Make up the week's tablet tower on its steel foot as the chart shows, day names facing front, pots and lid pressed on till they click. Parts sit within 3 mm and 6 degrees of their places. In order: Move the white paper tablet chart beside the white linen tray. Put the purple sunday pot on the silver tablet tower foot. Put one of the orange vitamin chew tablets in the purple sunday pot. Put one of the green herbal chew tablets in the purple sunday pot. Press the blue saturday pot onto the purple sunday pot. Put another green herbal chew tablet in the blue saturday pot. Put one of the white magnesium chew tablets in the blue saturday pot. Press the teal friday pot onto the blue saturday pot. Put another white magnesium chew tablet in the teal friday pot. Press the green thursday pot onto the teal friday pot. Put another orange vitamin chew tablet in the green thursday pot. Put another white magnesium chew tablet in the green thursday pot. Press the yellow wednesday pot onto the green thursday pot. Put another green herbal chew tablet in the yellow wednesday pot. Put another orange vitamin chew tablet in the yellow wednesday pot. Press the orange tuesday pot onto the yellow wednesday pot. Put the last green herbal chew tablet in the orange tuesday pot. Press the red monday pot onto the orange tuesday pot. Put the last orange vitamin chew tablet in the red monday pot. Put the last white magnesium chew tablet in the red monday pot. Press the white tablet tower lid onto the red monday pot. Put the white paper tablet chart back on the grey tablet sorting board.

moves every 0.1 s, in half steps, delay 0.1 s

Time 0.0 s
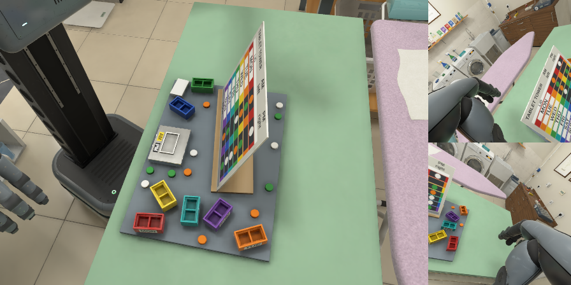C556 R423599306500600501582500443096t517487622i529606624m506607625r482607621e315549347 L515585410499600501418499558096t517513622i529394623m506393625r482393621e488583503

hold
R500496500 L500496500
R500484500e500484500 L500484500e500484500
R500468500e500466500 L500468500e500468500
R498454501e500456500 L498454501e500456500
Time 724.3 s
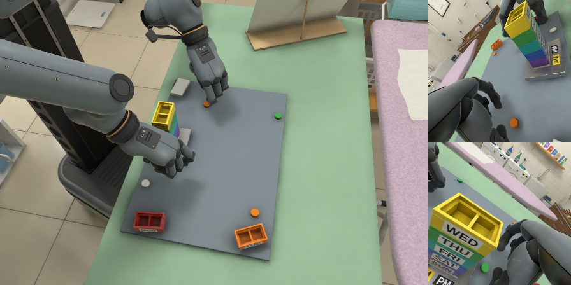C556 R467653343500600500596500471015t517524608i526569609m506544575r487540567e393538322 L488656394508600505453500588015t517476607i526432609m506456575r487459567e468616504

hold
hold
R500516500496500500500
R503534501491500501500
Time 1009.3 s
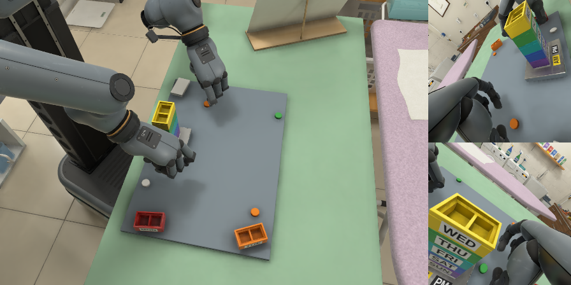C556 R467654343499600499596500470015t517524608i526568609m506544575r487540567e393539321 L488656394508600505453500588015t517476607i526432609m506456575r487459567e468616504

R501554502490500503500
R501544502492500502500
R499528503496500500500
R498518501497500499500
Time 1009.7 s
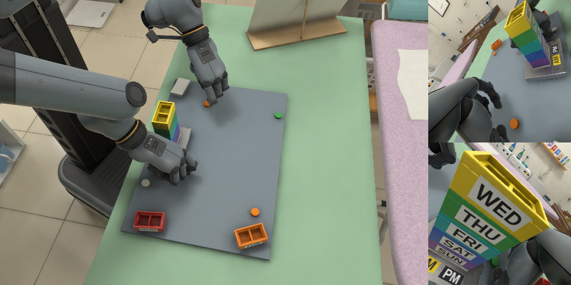C556 R467665343497600492596501471015t517524608i526568609m506544575r487540567e399547322 L488656394508600505453500588015t517476607i526432609m506456575r487459567e468616504

R497514499
R497510499
hold
hold
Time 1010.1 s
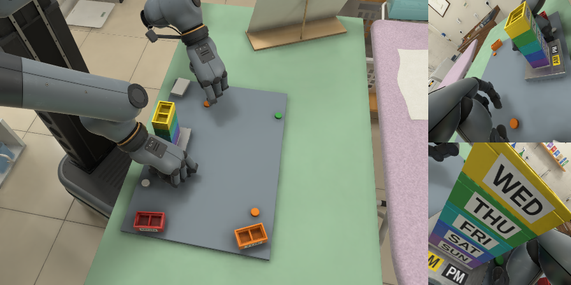C556 R467666343498600491596500471015t517525607i526568608m506544575r487540567e400549322 L488656395508600505453500588015t517476607i526432609m506456575r487459567e468616504

R497494499504500500500i500500501
R497476499511500498500
R501452497512500497500
R499438498510500497500
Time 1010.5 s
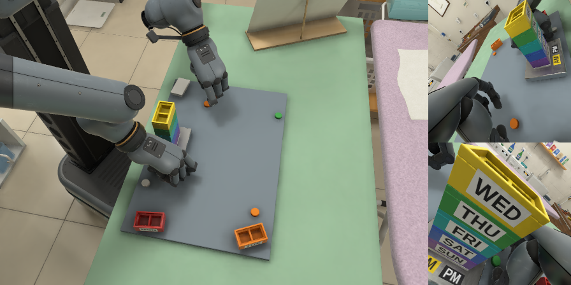C556 R467663343498600496596501471015t517524608i526568609m506544575r487540567e397547321 L489656394508600505453500588015t517476607i526432609m506456575r487459567e468616504

R500446500506500499500
R501462502e489468504
R500482500e499480505
R500496500500500500500e502492503
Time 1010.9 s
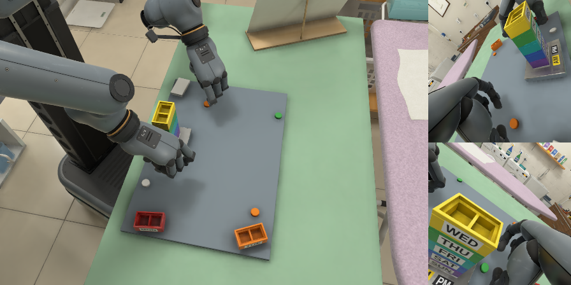C556 R467653343499600500596501470015t517524608i526568609m506544575r487540567e392539321 L488656394508600505453500588015t517476607i526432609m506456575r487459567e468616504

hold
hold
R500516500496500500500
R501534502492500502500
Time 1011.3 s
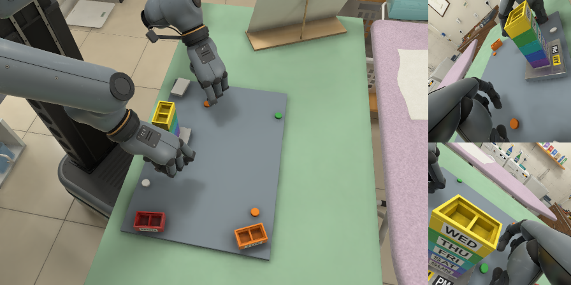C556 R467653343499600499596500470015t517524608i526568609m506544575r487540567e393538321 L488656394508600505453500588015t517476607i526432609m506456575r487459567e468616504

R501548502490500503500
R503552501489500502500
R500544500
R498528501496500500500
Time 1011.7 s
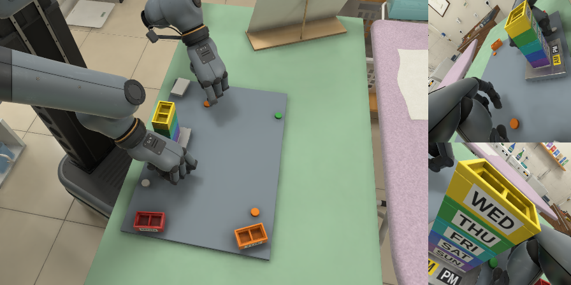C556 R467664343497600493596500471015t517524608i526568609m506544575r487540567e398545322 L489656394508600505453500588015t517476607i526432609m506456575r487459567e468616504

R498518501
R500514500
R500510500
hold
